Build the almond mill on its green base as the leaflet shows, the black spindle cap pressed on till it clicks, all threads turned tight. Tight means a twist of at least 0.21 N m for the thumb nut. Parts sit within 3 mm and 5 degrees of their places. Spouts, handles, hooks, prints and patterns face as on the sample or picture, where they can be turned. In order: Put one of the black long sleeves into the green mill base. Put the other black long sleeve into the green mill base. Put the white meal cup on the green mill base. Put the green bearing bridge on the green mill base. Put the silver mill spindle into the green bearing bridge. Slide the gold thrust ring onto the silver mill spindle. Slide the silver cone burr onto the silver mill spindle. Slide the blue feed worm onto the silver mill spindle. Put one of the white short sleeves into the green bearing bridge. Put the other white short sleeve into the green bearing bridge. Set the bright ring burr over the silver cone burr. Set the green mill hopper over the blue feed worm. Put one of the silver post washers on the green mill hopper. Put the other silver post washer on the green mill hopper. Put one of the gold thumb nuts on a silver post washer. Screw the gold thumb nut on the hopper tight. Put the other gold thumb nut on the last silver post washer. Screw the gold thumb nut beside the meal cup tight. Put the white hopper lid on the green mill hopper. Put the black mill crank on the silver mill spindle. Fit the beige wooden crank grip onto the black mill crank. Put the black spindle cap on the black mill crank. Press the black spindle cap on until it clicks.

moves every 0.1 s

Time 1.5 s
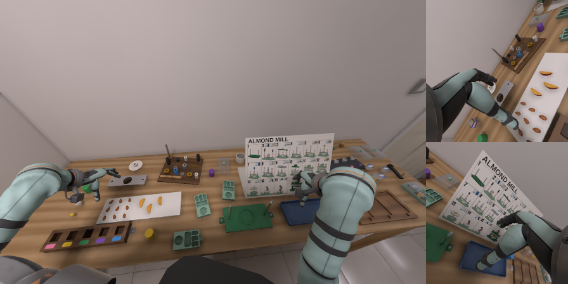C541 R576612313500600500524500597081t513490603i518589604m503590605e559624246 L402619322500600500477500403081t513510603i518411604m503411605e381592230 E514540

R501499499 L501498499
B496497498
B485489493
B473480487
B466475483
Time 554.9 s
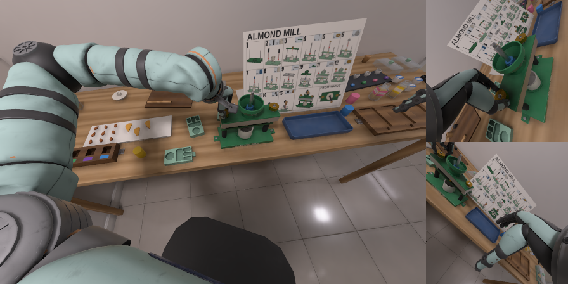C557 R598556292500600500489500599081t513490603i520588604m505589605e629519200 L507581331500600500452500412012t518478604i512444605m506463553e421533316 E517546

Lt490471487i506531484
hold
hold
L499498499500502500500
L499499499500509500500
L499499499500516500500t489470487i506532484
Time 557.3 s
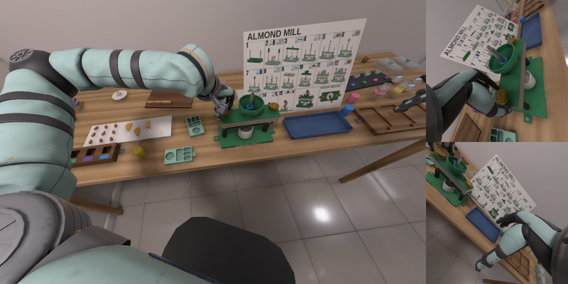C557 R598556292500600500489500599081t513490603i520588604m505589605e629519200 L507581331499600500437500422026t513488605i512434605m506464559e417535315 E517546

hold
hold
hold
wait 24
L499489499
L499479499
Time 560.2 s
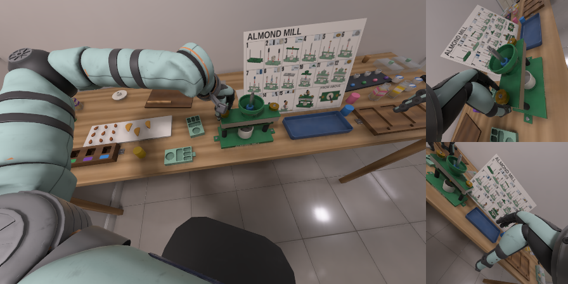C557 R598556292500600500489500599081t513490603i520588604m505589605e629519200 L507579331499600500437500422025t513487605i513435605m505464562e417534315 E517546

L499472499
L499466499
L499462499500500499500
L499462499
L499470499
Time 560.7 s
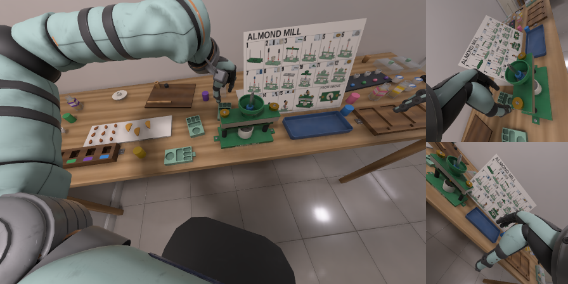C557 R598556292500600500489500599081t513490603i520588604m505589605e629519200 L507561331500600500437500422025t513487605i513435605m505464562e417524313 E517546

L500479499
L499489499
L499496499
hold
hold
hold
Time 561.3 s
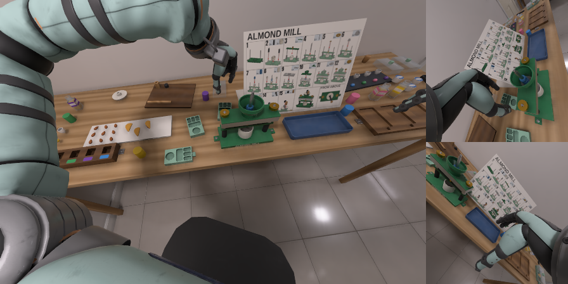C557 R598556292500600500489500599081t513490603i520588604m505589605e629519200 L507556331500600500437500422025t513487605i513435605m505464562e418522312 E517546

B505503502
B516509507
B529516512
B537521515
B538522516
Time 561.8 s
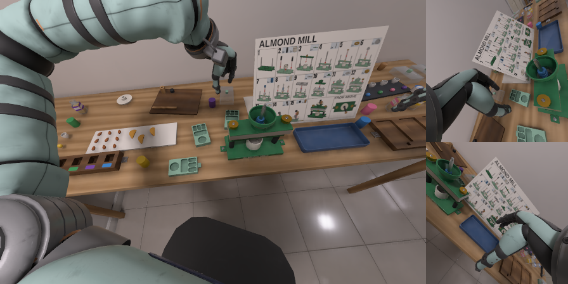C557 R598556292500600500489500599081t513490603i520588604m505589605e629520198 L507556331500600500437500422025t513487605i513435605m505464562e418522311 E517546

B532518513
B519511508
hold
hold
hold
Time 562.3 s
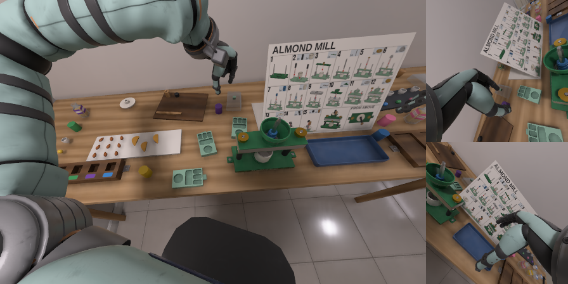C556 R598555291500600501489499599081t513490603i520588604m505589605e629519200 L507555330500600501437501422025t513487605i513435605m505464562e417521313 E517546

hold
hold
hold
hold
hold
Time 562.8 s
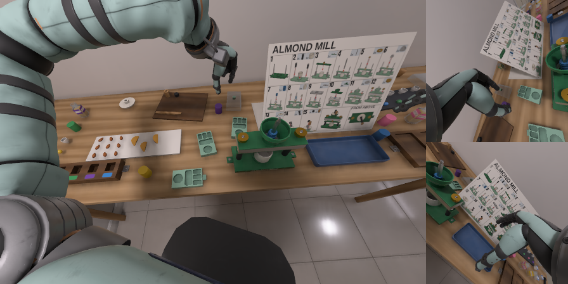C557 R598556291500600500489500599081t513490603i520588604m505589605e629519200 L507556331500600500437500422025t513487605i513435605m505464562e418522312 E517546

hold
hold
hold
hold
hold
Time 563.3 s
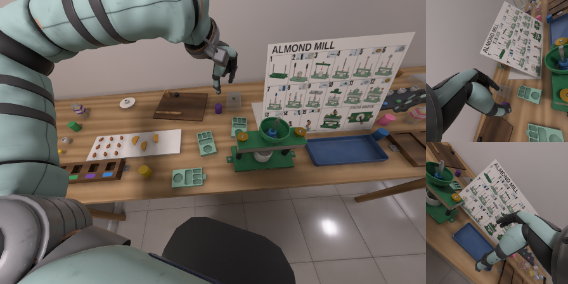C557 R598556292500600500489500599081t513490603i520588604m505589605e629519200 L507556331500600500437500422025t513487605i513435605m505464562e418522312 E517546

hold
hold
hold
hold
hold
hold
